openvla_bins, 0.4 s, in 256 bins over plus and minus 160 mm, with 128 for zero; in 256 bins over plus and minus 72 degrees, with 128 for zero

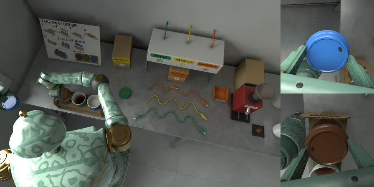R -498 -2 1198, -2 37 93, -5 -93 37, 79. L -740 48 1063, -2 38 93, 46 -82 34, 82. Base. Camera 1277, 1 -37 -93

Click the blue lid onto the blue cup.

128 132 138 128 128 128 176 128 128 128 128 128 128 183 128 128 128
